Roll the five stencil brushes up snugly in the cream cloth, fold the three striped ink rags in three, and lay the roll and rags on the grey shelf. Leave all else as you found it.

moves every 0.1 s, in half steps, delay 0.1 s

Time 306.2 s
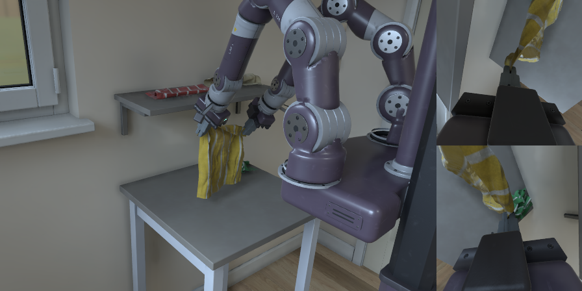C521 R527601553458579545474442577003e581495510 L489592521469581550570555454002e529488458

hold
hold
hold
hold
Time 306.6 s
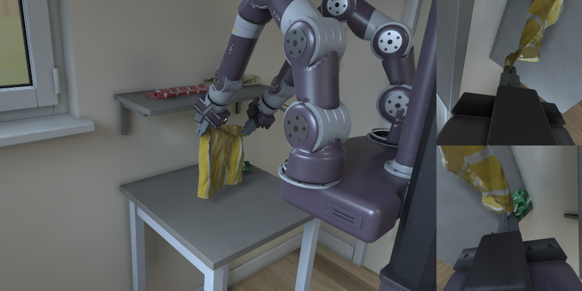C521 R527601553458579545474442577003e581495510 L489592521469581550570555454002e529488458

hold
hold
hold
hold
R503500497500498500500 L501500498497500503500
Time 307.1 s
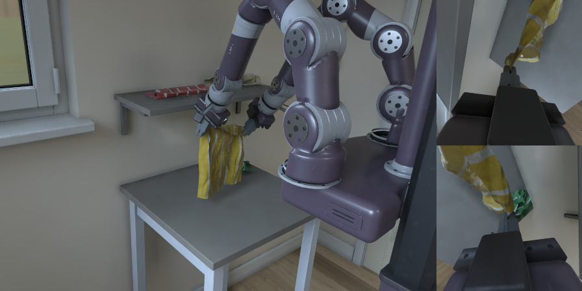C521 R527601553458579545474442577003e581495510 L489592521469581550570555454002e529488458

R504500498501496498500 L501500498493500505500
R504502498501496496500 L504502498488498508500
R505504497500494494500 L504504498485496511500
R505506497500492494500 L502508494481494513500
